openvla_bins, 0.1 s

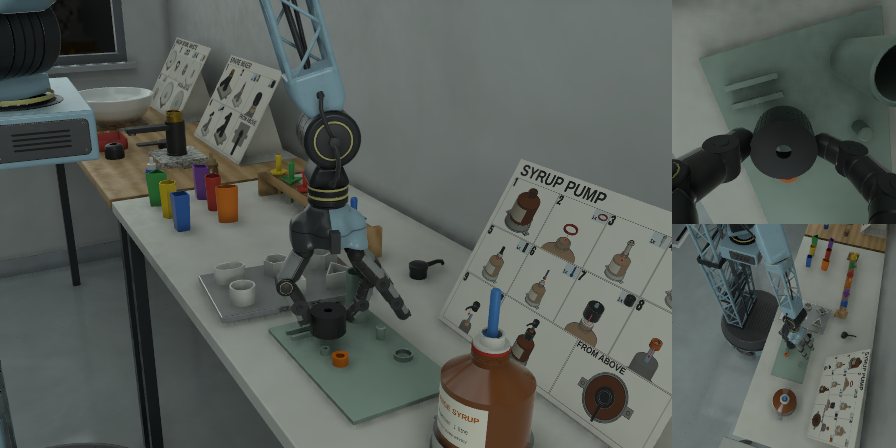R -12 133 1085, 0 94 35, 98 -6 17, 48, tips 0 -37 175, 30 111 168, 0 35 178, -30 112 168. Camera 576, 0 -93 -36

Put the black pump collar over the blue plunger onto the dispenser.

135 118 116 128 108 120 56 128 128 128 128 126 129 128 128 128 128 126 129
